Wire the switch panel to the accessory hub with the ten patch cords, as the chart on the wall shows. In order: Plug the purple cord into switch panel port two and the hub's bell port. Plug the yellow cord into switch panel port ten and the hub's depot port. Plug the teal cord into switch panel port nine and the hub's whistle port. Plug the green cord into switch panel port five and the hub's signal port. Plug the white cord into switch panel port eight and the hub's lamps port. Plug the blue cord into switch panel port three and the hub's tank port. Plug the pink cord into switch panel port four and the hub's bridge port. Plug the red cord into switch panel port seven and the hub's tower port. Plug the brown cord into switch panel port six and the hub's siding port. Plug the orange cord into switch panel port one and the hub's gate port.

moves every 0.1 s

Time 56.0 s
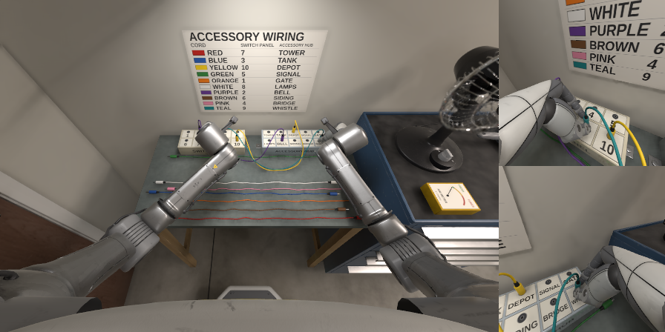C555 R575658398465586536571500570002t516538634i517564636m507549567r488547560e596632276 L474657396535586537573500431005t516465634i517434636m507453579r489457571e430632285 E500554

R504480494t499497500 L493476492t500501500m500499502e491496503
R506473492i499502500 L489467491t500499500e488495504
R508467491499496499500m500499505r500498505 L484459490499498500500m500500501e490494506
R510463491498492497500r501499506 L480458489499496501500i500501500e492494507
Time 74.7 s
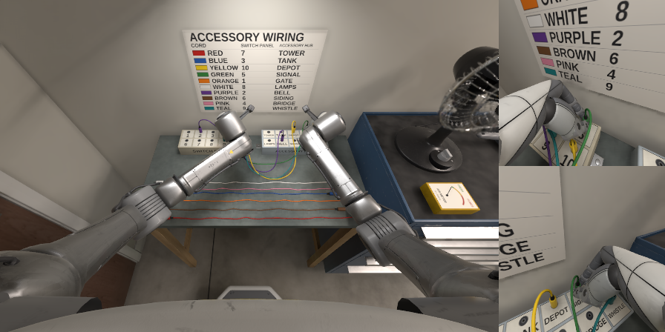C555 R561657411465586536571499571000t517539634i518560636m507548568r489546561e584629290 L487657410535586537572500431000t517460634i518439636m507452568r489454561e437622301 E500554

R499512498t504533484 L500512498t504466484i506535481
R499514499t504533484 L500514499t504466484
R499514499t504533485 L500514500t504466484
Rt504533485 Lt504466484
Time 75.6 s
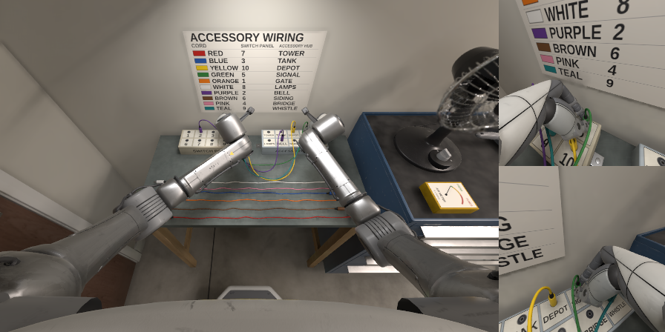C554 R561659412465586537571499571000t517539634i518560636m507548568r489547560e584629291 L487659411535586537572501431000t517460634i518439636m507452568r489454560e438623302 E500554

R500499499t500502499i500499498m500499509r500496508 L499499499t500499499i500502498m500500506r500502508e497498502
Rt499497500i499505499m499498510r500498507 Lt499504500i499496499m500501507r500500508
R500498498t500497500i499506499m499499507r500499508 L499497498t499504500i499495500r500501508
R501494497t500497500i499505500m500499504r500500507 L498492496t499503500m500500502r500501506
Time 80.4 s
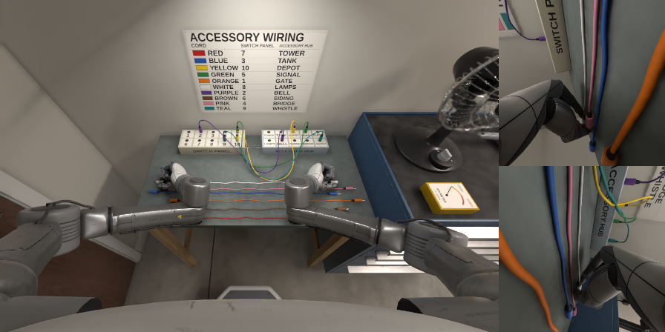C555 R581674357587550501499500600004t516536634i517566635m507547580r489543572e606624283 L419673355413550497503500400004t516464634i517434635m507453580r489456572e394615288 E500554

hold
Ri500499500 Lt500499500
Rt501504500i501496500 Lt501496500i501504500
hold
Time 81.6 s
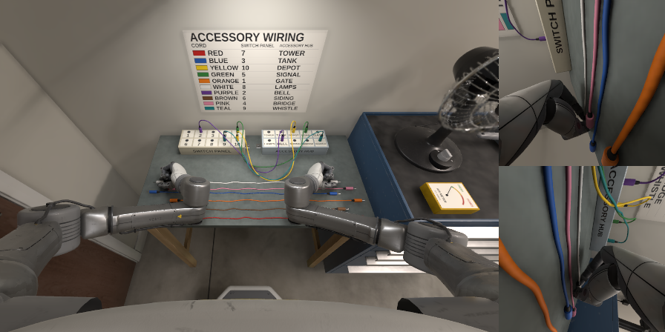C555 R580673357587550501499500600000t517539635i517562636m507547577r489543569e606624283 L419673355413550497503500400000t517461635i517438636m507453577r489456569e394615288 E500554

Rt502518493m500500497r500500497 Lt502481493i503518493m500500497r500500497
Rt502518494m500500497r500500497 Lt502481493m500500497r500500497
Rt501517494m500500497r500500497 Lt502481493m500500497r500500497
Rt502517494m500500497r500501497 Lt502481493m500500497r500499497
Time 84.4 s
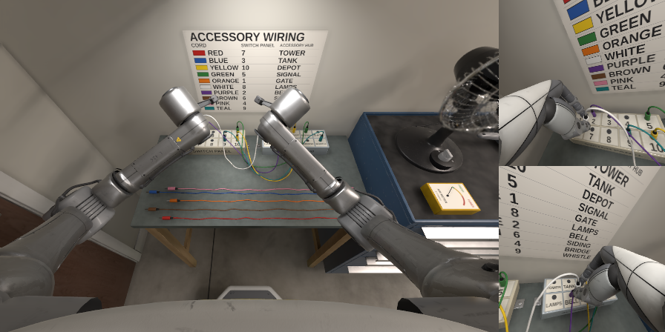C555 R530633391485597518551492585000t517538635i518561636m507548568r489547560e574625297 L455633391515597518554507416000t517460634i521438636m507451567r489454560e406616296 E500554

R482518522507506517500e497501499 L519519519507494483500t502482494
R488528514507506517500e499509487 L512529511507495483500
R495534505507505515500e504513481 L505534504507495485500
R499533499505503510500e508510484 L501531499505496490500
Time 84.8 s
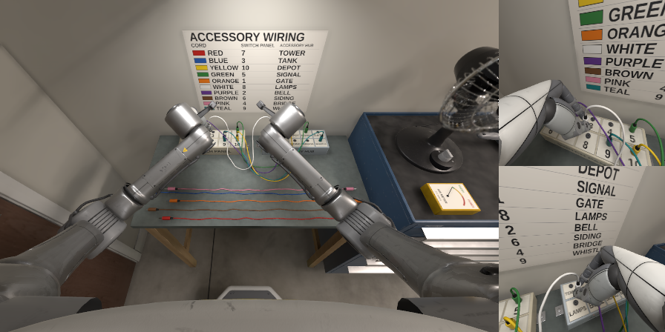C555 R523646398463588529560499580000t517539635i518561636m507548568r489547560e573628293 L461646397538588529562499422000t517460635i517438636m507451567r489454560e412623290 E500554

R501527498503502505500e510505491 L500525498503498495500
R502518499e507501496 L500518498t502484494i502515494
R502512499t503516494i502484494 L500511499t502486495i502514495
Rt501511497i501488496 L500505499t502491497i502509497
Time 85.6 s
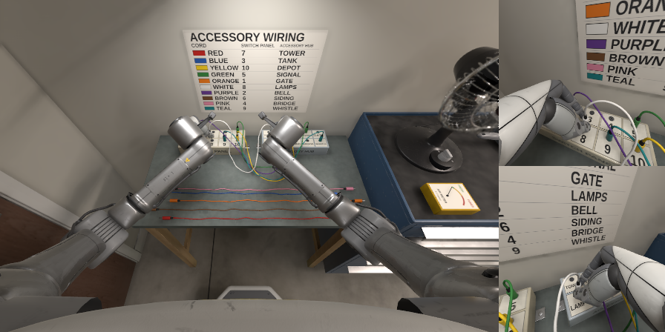C555 R523653398461587531561500579001t516538635i517561636m507548568r489547560e576630291 L461653397539586531563499422000t517461634i518437636m507451568r489454561e413627286 E500554

hold
R500500499500500501500
L501498499
hold
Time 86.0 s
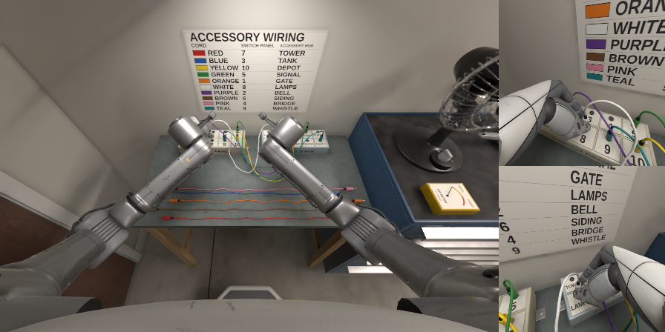C555 R523653398460586531561500579001t516538635i517561636m507548568r489547560e576630290 L461653397539586531563499422000t517461634i517437636m507451568r489454561e413627286 E500554

L501499499
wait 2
R501500498 L500501498
R501502497 L500502498
R500504497 L500504498
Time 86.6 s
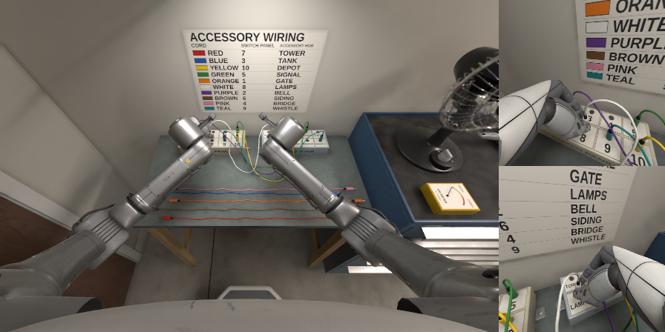C555 R523653398460586531561500579001t516538635i517561636m507548568r489547560e576630290 L461653397539586531563499422000t517461634i517437636m507451568r489454561e413627286 E500554

R500505498 L500505499
R501506499 L500506499
R501507500 L501506499
Rt501512497i502488496
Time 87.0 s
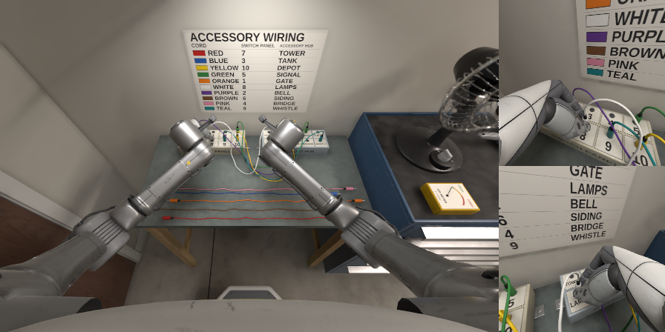C555 R523656398460586531561500579000t516538634i517561636m507548568r489547560e576631290 L462656397539586531563500422000t517461634i517437636m507451568r489454561e414628285 E500554

Rt501513496i502486495 L500502499i501511497
Rt502515495i503484494 Lt502488497i502512496
Rt502517495i503482494m500501500 Lt502487496i502514495
Rt502518494i503481493 L501501500t503485495i503516494r500500499
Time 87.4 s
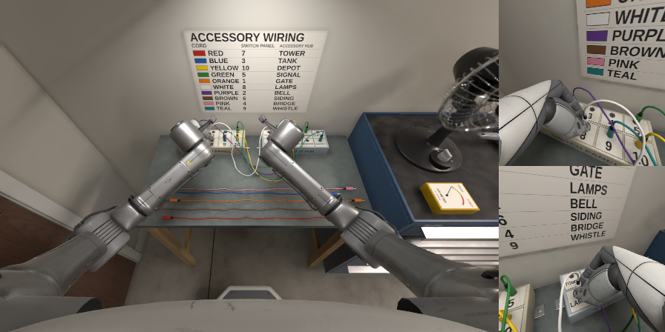C555 R523656398460586531561500579000t517538634i517561636m507548568r489547560e576631290 L461656398539586532563500422000t517461635i517438636m507451568r489454561e414628285 E500554

Rt502519493i503480492 Lt503483494i503517494
Rt502519493 Lt503481493i503518493
Rt502519493 Lt503482494
Rt502519493 Lt503482494m500500499
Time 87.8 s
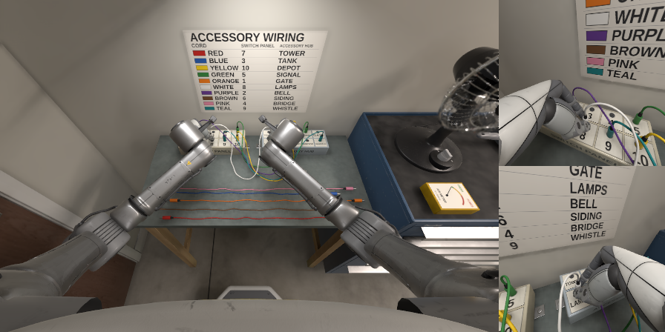C555 R523656398460586531561500579000t517538634i517560636m507549568r489547560e576631290 L461656398539586532563500422000t517460634i517438636m507451568r489454560e414628286 E500554

R500499499t502519493 Lt503482494
R500495499t502519493
R499494499t502519493
R499495498t502514496i503485495
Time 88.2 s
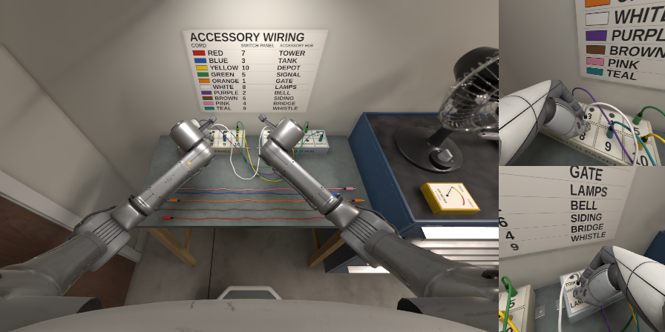C555 R523655398460586531561500579000t516538634i517560636m507549568r489547560e575631290 L461656397539586532563500422000t517460635i517438636m507451567r489454560e414628285 E500554

R500499498t501510498i502490497m500500499
R500502498t501510498
R500504499t501510497m500499500
R500506499t501511497i501489497
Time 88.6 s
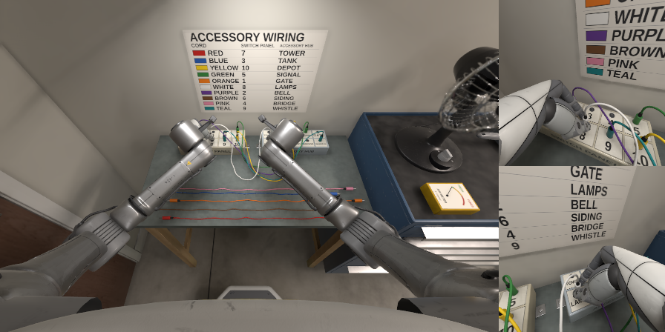C555 R523656398460586531561500579001t516538635i518561636m507549568r489547560e575631289 L461656397539586532563500422000t517460635i517438636m507451567r489454560e414628285 E500554

hold
R501504499t501513496i502487495
Rt502515496i503484495
Rt502517495i503483494
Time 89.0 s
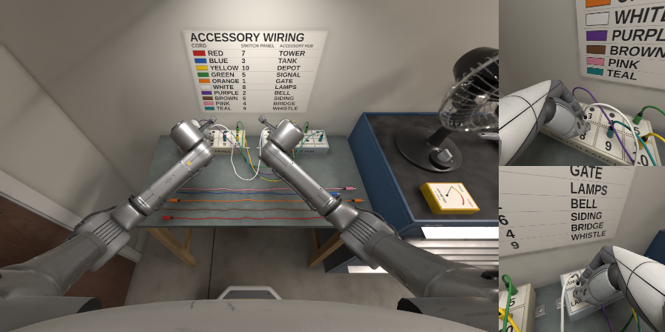C555 R523656398460586531561500579000t516538635i518561637m507548568r489547560e575631289 L461656398539586532563500422000t517460635i517438636m507451567r489454560e414628285 E500554

R500503499t502519494i503481493
R500499499t502521493i503478491m500501500
R500495499t502521493
R501494501t502521492
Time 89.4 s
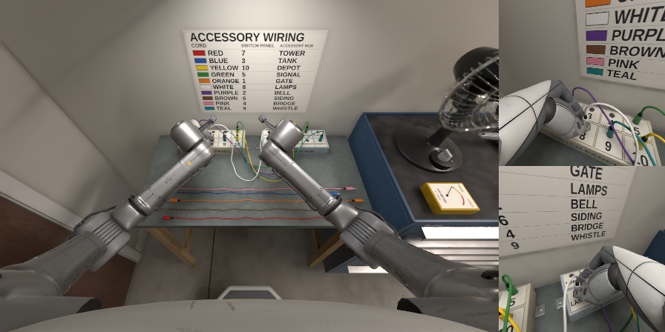C555 R523655398460586531561500579000t516538635i521560637m507549568r489547560e575631289 L461656398539586532563500422000t517460635i517438636m507451567r489454560e414628285 E500554

R503496502t502516495i498484494
R503499501t501512497i496489496
R501502500t502512497
R500505499t501512497i501488496
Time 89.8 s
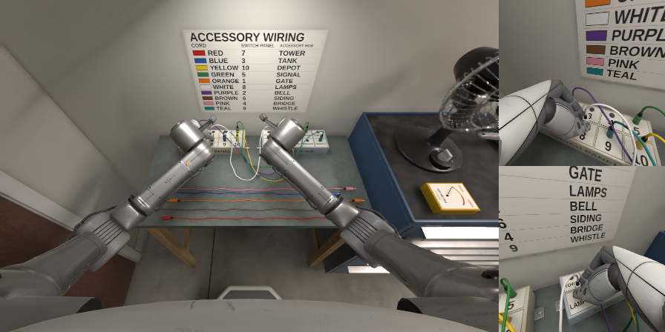C555 R523655398460586531561500579001t516538635i517560637m507549568r489547560e575631290 L461656397539586532563500422000t517460635i517438636m507451567r489454560e414628285 E500554

R500506499t501513496e502499502
R501504499
Rt502514496i503486496
R501502500t502516495i503484495
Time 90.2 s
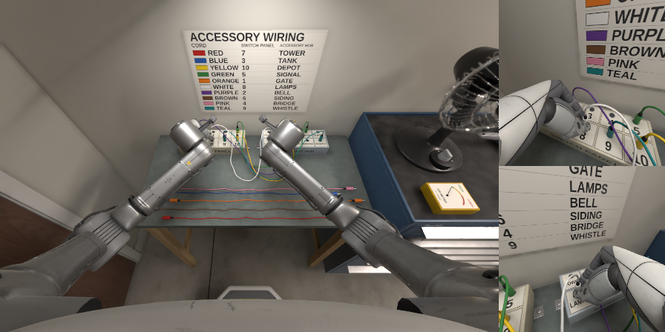C555 R523656398460586531561500579001t516538635i517561637m507549568r489547560e576630290 L461656397539586532563500422000t517460635i517438636m507451567r489454560e414628285 E500554

Rt502518494i503482493
Rt502520493i502480492
Rt503522493i503479492
Rt503522492i504478491
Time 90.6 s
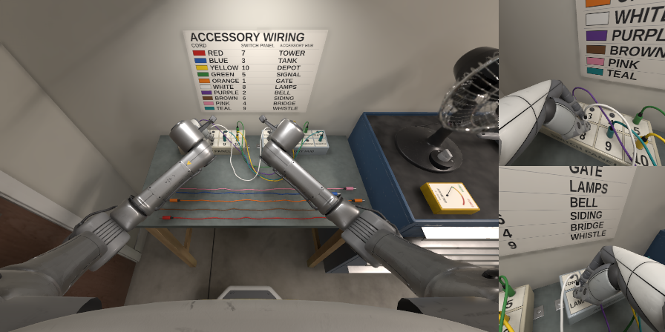C555 R523656399460586531561500579000t516538635i519560637m507549568r489547560e576630290 L461656397539586532563500422000t517460635i517438636m507451567r489454560e414628285 E500554

R500502499t503529488i503470486 Lt504474490i505526489m500500501r500500501
R500503499t505536483i499464481 L500502499t505467484i507533483
R500505499t505537483i504462480 L500504499t505467484
R500507498t505537483 L501507499t505467484i507534482
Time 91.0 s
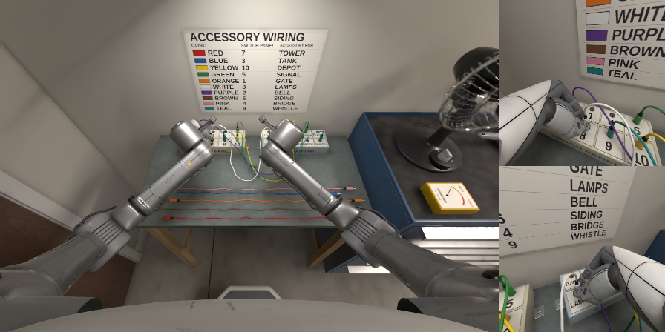C555 R523657399460586531561500579000t517539635i518560637m507549568r489547560e576631290 L461656398539586532563500422000t517459634i517438636m507451568r489454561e414628285 E500554

R500510498t505537483 L501509499t504467484r500500499
R500511498t505537482 L500510498t504468484m500500499
R500513498t505537482 L500512498t504468484
R500515499t505537483 L501514499t504468485
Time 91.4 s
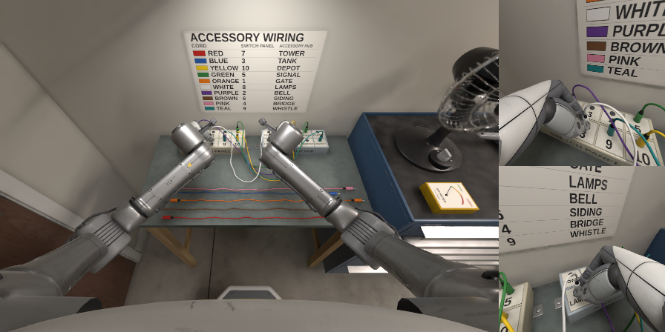C554 R523658399460586532561499579000t517540635i518560637m507549568r489547560e575631290 L461658398540586532563500422000t517459634i517438636m507451568r489454560e415629286 E500554

R499515499t505536483 L501515499t504468485
Rt505536483 Lt504467484
R500511499t505536483 Lt504467484
Rt505536483 Lt504467484
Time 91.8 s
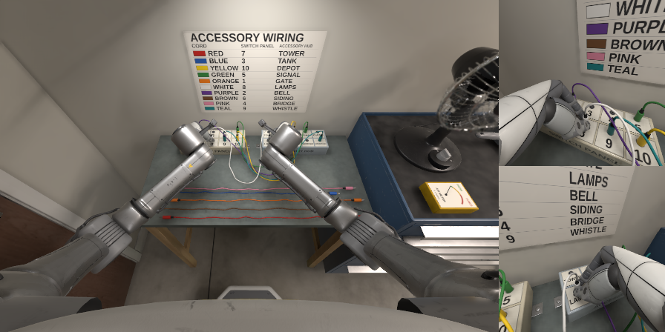C554 R523659399461586532561499579000t517540635i517560637m507549567r489547560e575631290 L461659399540586533563501422000t517459634i517438636m507451567r489454560e415629286 E500554

Rt505536483 Lt504467484
Rt505536483 Lt504467484
Rt505536483 Lt504467484
Rt505536483 Lt504467484
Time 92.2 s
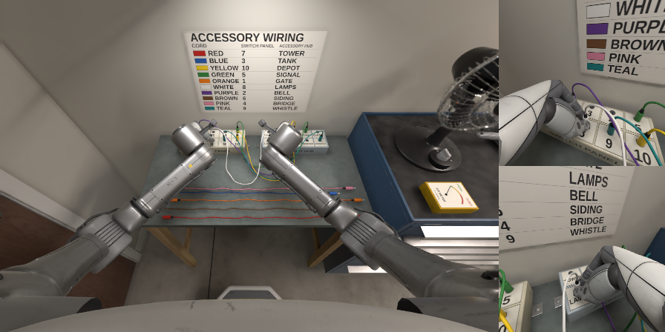C554 R523659400461586532561498579000t517540635i517560637m507549567r489547560e575631290 L461659399540586533563501422000t517459634i517438636m507451567r489454560e415629286 E500554

Rt505536483 Lt504467484
Rt505536483 Lt504467484
Rt505536483 Lt504467484
Rt505536483 Lt504467484
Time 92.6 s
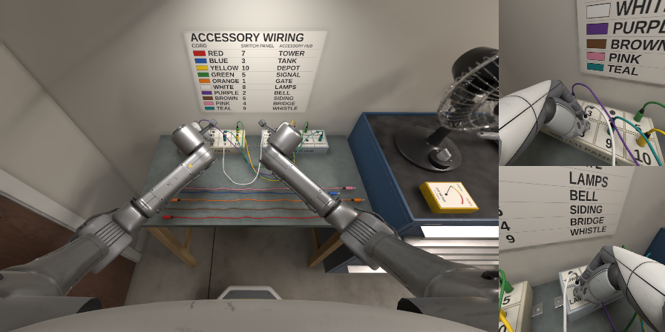C554 R523659400461586532561498579000t517540635i517560637m507549567r489547560e575631290 L461659399540586533563501422000t517459634i517438636m507451567r489454560e415629286 E500554

Rt505536483 Lt504467484
Rt505536483 Lt504467484
Rt505536483 Lt504467484
Rt505536483 Lt504467484
Rt505536483 Lt504467484
Rt505536483 Lt504467484
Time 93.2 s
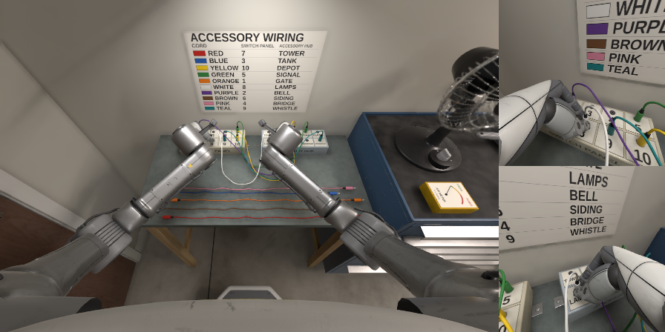C554 R523659399461586532561499579000t517540635i517560637m507549567r489547560e575631290 L461659399540586533563501422000t517459634i517438636m507451567r489454560e415629286 E500554

R500508499t504533485i507465482m500500501r500499501 L500508499t502483494i503518493e498499501
R500502499t502518492i504480491m500499505r500498504 L501502499t500499500i500501500
R501499499t500502498i500498497m500499509r500499506 L501499499t500501500i500499500
Rt499495500i499505499r500497508
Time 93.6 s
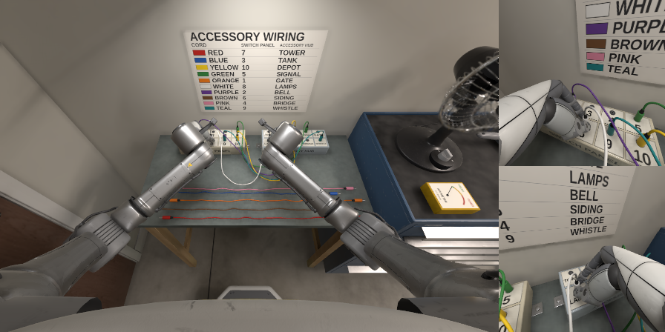C555 R523659398461587531561499579000t517539634i520563636m507546572r489545565e576631289 L462658397540586532563500422002t517461635i517436636m507451567r489454560e414628285 E500554

R501497499t499495500i496505498m500500507r500498509 L500497498t500500499i500500499
R503493498t499496500i497504499m500500505r500499508 L499494496i500499500
R506487496t500498500i498502500m500501506 L497487495t500502500i500497500
R509479493i499500500m500501506 L494479494i499497500
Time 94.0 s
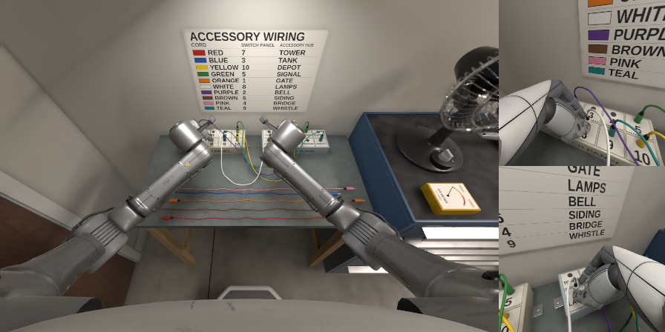C555 R524656397460587531561500579006t516535634i517567635m507546579r489543574e576631288 L461656396539586531563500422002t517461634i517435636m507451567r489454560e413628284 E500554

R512470490499499498500t500501500i500499500m500502506e513494504 L491472491499501502500t499503500i499499499m500501503r500501503
R513466488498497495500m500501502r500500499e515491509 L490467489498502505500m500501505r500501506
R513466486497496491500m500500498r500500498e515489512 L488466487497504510500t500501500i500501500m500501509r500501507
R515469483495495486500r500500497 L487469485495505514500r500501506
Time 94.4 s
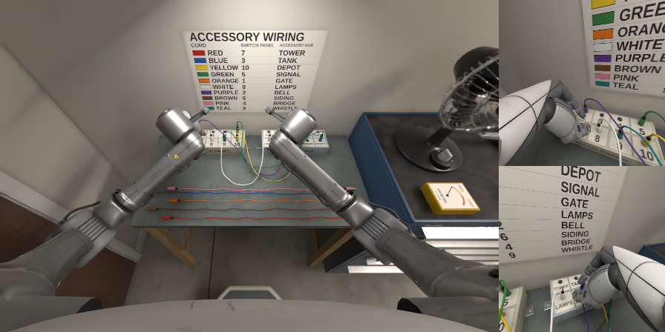C555 R531641392468591527558496581005t516535634i517566635m507548582r489543573e582629291 L455642391531591527560503420005t516464634i517433635m507453574r489455567e407624286 E500554

R519475479494494483500 L484474481494506516500m500500503r500501505e481481513
R522483475493494483500m500499499 L481481477494506517500m500500502r500501504e479482508
R523490472493494483500 L479488474494506517500m500500502e479485502
R524495471494494483500m500500499 L478495472493506517500m500501503e480488498
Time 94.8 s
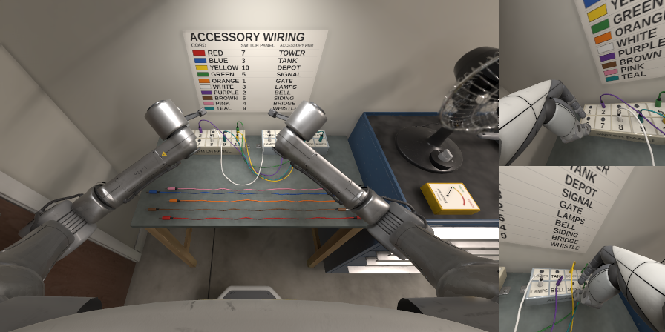C555 R541635381490598517549490587004t516535634i517566635m507547581r489543571e590625293 L446635381510598518551510415005t516464634i517434636m507453578r489456571e398618288 E500554

R525500471494494483500 L478500471493506517500m500500502e480489496
R526502471493494482500 L478503471493506517500m500500502
R526503471493494482500 L478504471493506518500
R525504471493494483500 L477503471494506518500
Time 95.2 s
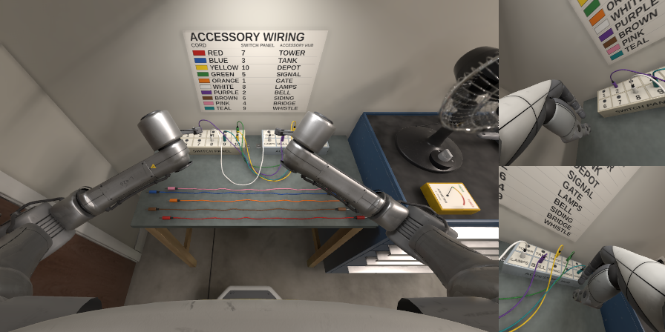C555 R553636369514599510538486592005t516535634i517566635m507547580r489543571e600622290 L436636368486599509540514409005t516464634i517434636m507453580r489456571e389613284 E500554

R525504471493494483500 L477503471494506517500
R525504471493494483500e523490493 L478504471493506517500
R525504471493494483500 L478505471493505517500
R526505471494494483500 L477505471493505517500e483488492
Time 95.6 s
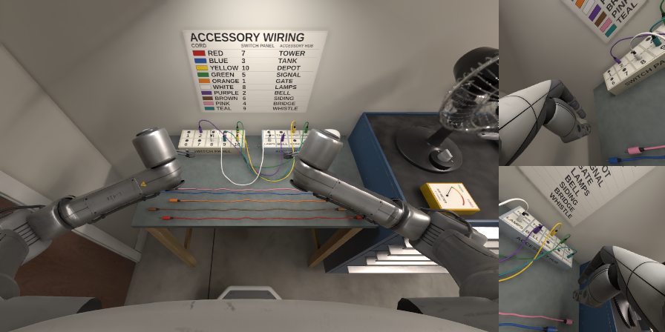C555 R565638357538592504525486596005t516535634i517566635m507547580r489543571e610619286 L425638355463593502529514405005t516464634i517434636m507453580r489456571e381610280 E500554

R525508471494494483500 L478508472494506517500e483488492
R524512472493494483500 L480514474494506517500
R520520476493495483500 L484523478493505517500
R514530482494495483500 L489531485493505517500
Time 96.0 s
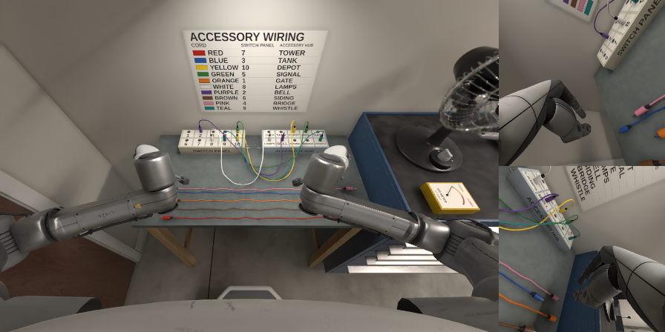C555 R575642347557582501515488598005t516535634i517566635m507547580r489543571e619616281 L417643346443582499519511402005t516464634i517434636m507453580r489456571e376606275 E500554

R508536489494494483500e500500499 L495536491494506517500
R503539495494494483500e493502505 L500538496494506517500
R499536499494494483500e488505508 L502535499494506516500
R498531499494494484500e486506509 L502529499494506516500
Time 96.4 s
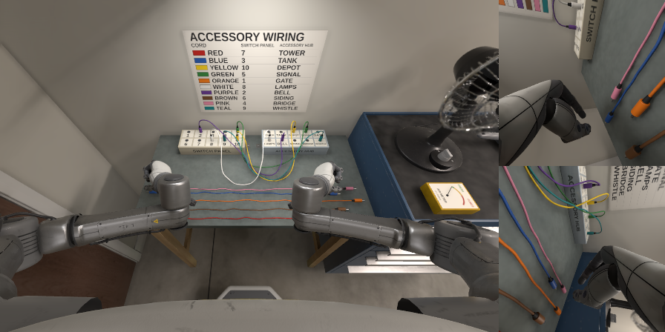C555 R577659344579562501502495600005t516535634i517566635m507547580r489543571e616618281 L415660344422562497507504400005t516464634i517434636m507453580r489456571e380610277 E500554

R498523498495495486500e488504508 L502522498495505514500
R499514498496496489500 L502514498496504511500
R500507498497497494500 L501507498498503507500
R500503499499499498500 L500502499
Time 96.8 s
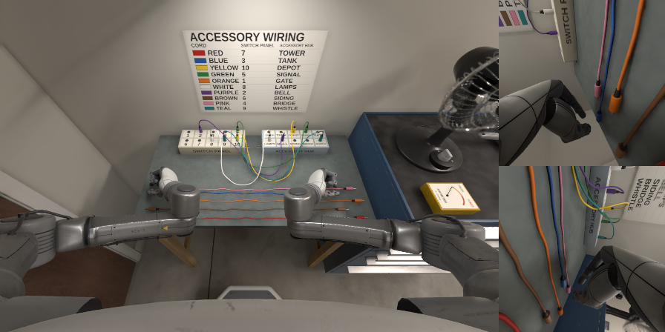C555 R577665344587550503497500600005t516535634i517566635m507547580r489543571e612619284 L415665343413550499501500400005t516464634i517434636m507453580r489456571e385613280 E500554

hold
hold
R500499499
R500502499 L500502499
R500506499 L501506499
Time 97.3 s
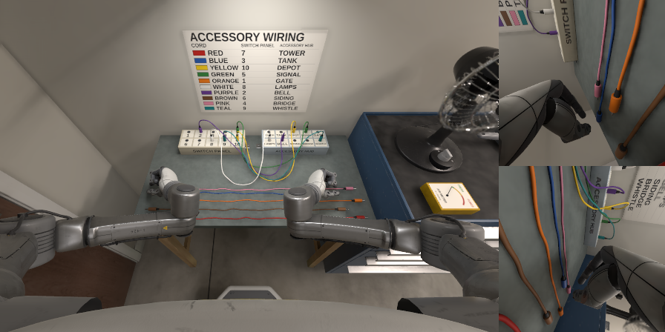C555 R577665344587550503497500600005t516535634i517566635m507547580r489543571e612619284 L415665344414550499501500400005t516464634i517434636m507453580r489456571e385613280 E500554

R500510500 L501510499
R500513500 L500512499
R500513499 L501513499
R500511499 L501512499
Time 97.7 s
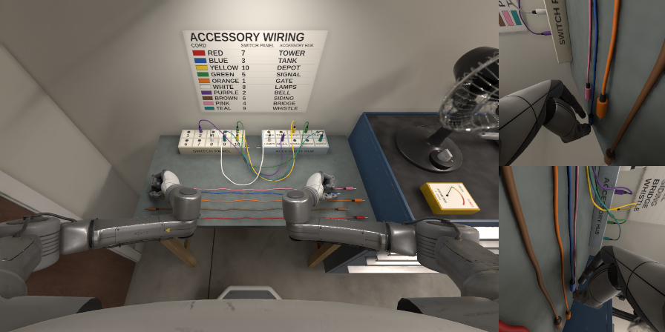C555 R577671344587550502497500600005t516535634i517566635m507547580r489543571e610621283 L415671344414550499501500400005t516464634i517434636m507453580r489456571e387615279 E500554

R500508499 L500509499
R500506499 L500505499
R500503500 L500502499500500500500
hold
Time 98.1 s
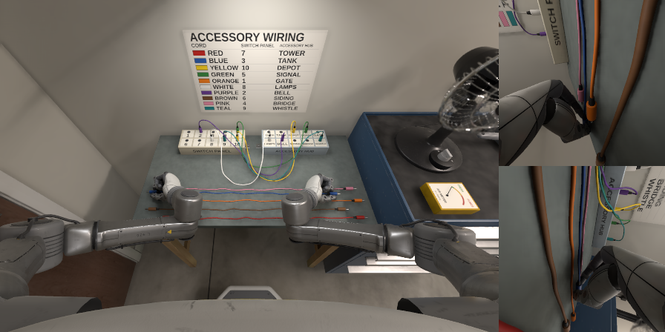C555 R577674344587550503497500600005t516535634i517565635m507547580r489543571e610622283 L415673344413550499501500400005t516464634i517434636m507453580r489456571e388616279 E500554

hold
Rt500503500i500498500 Lt500498500i500504500
Rt501505500i500497500 L500501499t501496500i501505500
Li501506500
Rt501506499i500496500 Lt501495500i501508499
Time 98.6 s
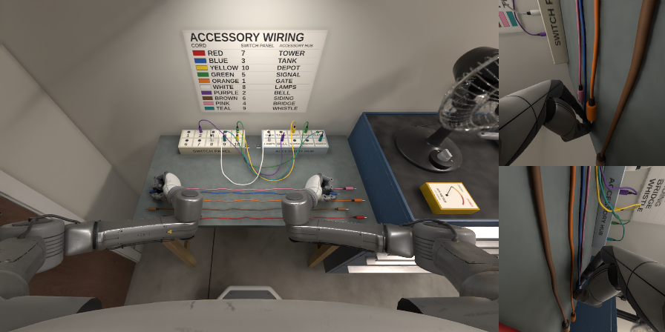C555 R577674345587550503497500600003t516536635i517564635m507547580r489543571e609622283 L415673344413550499501500400003t516463635i517435637m507453580r489456571e388616279 E500554

Rt501507499i500496500 Lt501495500i501509499
Rt501507499i500499500 Lt500498500i501506499
Rt501509498i501493498m500500499 Lt501492497i502511496m500500499r500500499
Rt502516495i502486495m500500496r500500497 Lt502485495i503517494m500500497r500500497
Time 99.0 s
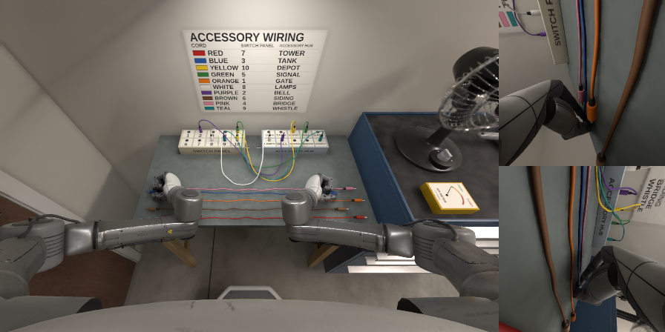C555 R577673345587550503497500600002t516537635i517563636m507547580r489543571e609622283 L415673344413550499501500400001t516462635i517437637m507453580r489456571e388616280 E500554

Rt502521493i503481493 Lt502481493i504520492m500500496
Rt502521492m500500497r500500497 Lt502482493r500500497
Rt502521492m500500497r500500497 Lt502482494i504521492m500500497r500500497
Rt502520493m500500497r500500497 Lt502483494m500500497r500500497
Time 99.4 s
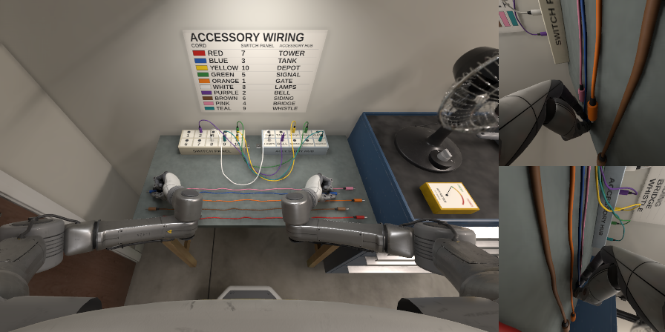C554 R577673345587550503497500600000t517539635i517561636m507548576r489543567e609622283 L415673345413550499501501400000t517460634i519438637m507453576r489456567e388616280 E500554

Rt502520493m500500497r500500497 Lt501483494m500500497r500500497
Rt502520493m500500497r500501497 Lt502483494m500500497r500499497
Rt502520493m500500497r500501497 Lt502483494m500500497r500499497
R499498499t502520493m500500497r500501497 L502502498e500498503
